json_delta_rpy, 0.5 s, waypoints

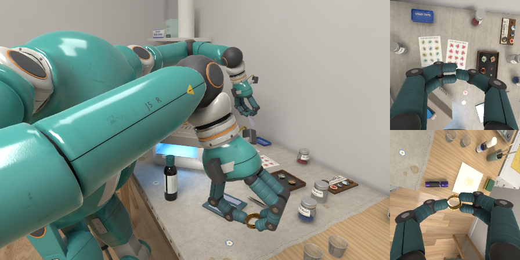R 473 -248 963, 42 -1 -91, 84 -38 39, 17, tips 0 -20 129, 12 14 131, -12 15 131. L 454 368 965, 33 21 -92, 65 -75 6, 0, tips 0 8 128, 12 -4 130, -12 -4 130. Base. Camera 446 -573 1226, -20 92 -33, 97 22 1

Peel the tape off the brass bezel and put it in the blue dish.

{"right": {"position": {"x": 0.3, "y": 0.2, "z": 0.0}, "grip": 0.02, "thumb": {"thumb_x": 0.0, "thumb_y": 8.0, "thumb_z": -3.0}, "index": {"index_x": 0.0, "index_y": -8.3, "index_z": -4.4}, "middle": {"middle_x": 0.0, "middle_y": -10.0, "middle_z": -6.0}}, "left": {"position": {"x": 20.1, "y": 107.5, "z": -43.1}, "rotation": {"roll": 15.1, "pitch": 8.4, "yaw": 8.3}, "thumb": {"thumb_x": 0.0, "thumb_y": -13.1, "thumb_z": -9.1}, "index": {"index_x": 0.0, "index_y": 14.0, "index_z": -11.0}, "middle": {"middle_x": 0.0, "middle_y": 11.1, "middle_z": -7.9}}, "base": {"forward": 0.0, "left": 0.1, "turn_left": 0.0}}
